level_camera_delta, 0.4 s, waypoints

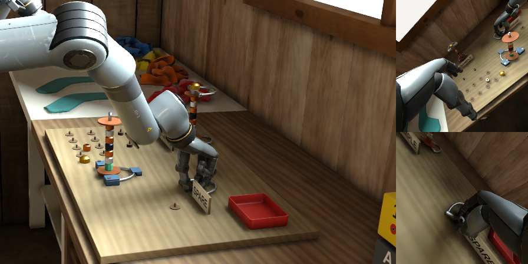R 28 594 1402, -1 100 0, 76 1 65, 16, tips 16 30 123, 25 62 124, 6 62 124, -14 43 56. L -341 389 1656, -1 100 0, -97 -1 -23, 96, tips 17 13 122, 29 -106 123, 6 -107 125, -18 -107 121. Base. Camera 630, 2 32 95, 100 -7 0

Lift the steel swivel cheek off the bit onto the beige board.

R500496500500500500509t500494500i501508500m500508500r500500502 L500500501500500500500 B500500500
